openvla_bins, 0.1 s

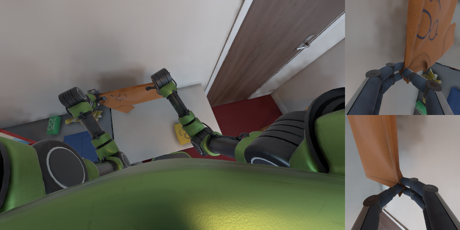R -84 -209 817, -20 -48 85, -16 -84 -51, 0, tips 0 -6 144, 12 4 145, -12 5 146. L -451 -119 780, -20 -48 86, 16 84 51, 0, tips 0 6 144, 12 -6 146, -12 -4 146. Base. Camera 1045, 0 -37 -93

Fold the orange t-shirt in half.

128 127 129 128 128 128 0 128 128 128 128 128 128 128 128 128 128 127 129 128 128 128 0 128 128 128 128 128 128 128 128 128 128 128 128
